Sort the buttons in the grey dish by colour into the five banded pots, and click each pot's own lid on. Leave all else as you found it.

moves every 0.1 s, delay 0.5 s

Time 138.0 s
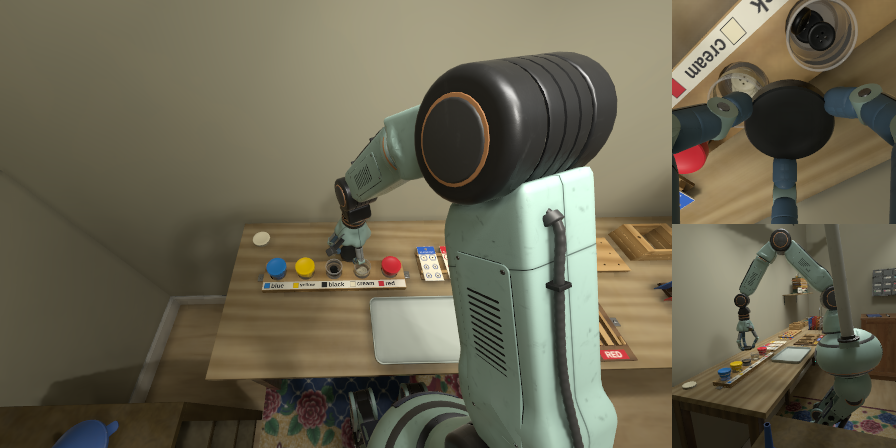C552 R509657347501600500462500593051t500470646i532519646m471517646e532528296

hold
R496507493503500498500
R493514486506500495500
R493514488508500494500
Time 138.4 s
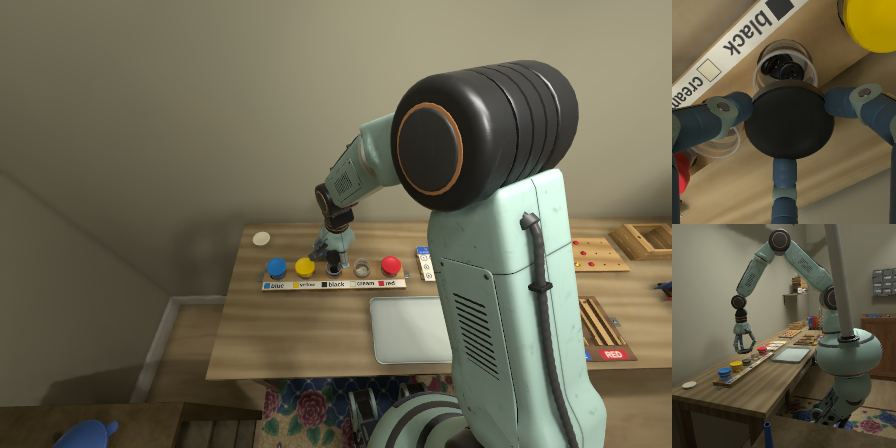C552 R500658345500600500462500593051t500470646i532519646m471517646e527529296

R496511494508500494500t500529486m539479476
R498508498505500496500
R499506500
R502504503
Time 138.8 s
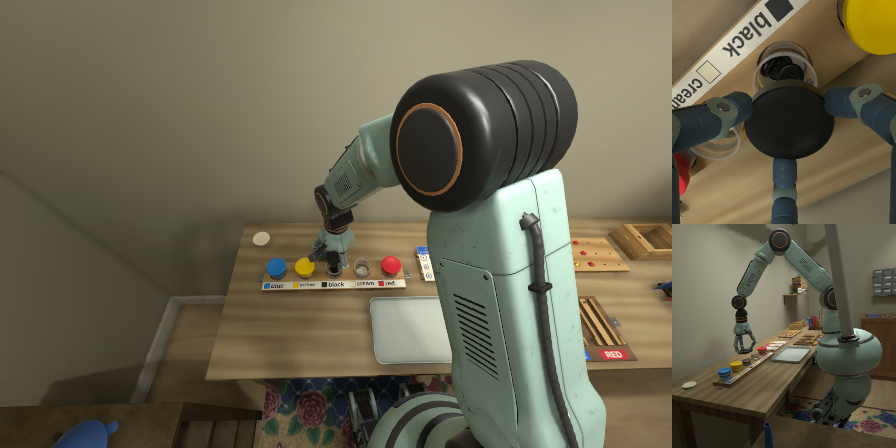C552 R500660343501600502463499593051t500470646i532519646m471517646e526529295

R504502505499500501500
R504502504495500504500i460478477
R503502503492500506500
R502503502493500506500
